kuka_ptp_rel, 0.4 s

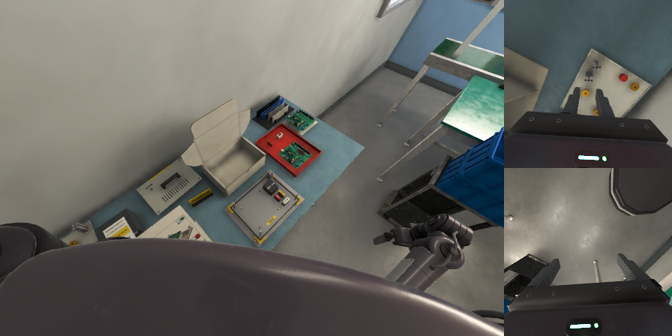R joints -3 -5 48 101 -12 -95 -36, 317 -467 49, 0 0 -100, 0 100 0, 110. L joints 75 136 -122 93 -47 9 35, -16 633 116, 0 0 -100, 21 98 0, 30. Torso joints 845. Base. Head 10 58. Camera 118 13 741, 52 9 -85, 17 -99 0

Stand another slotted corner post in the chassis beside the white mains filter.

R: PTP_REL {A1 0.08, A2 0.00, A3 0.15, A4 -0.08, A5 -0.03, A6 0.00, A7 -0.12}
L: PTP_REL {A1 3.55, A2 -2.12, A3 -5.73, A4 -4.07, A5 3.04, A6 0.01, A7 -1.25}
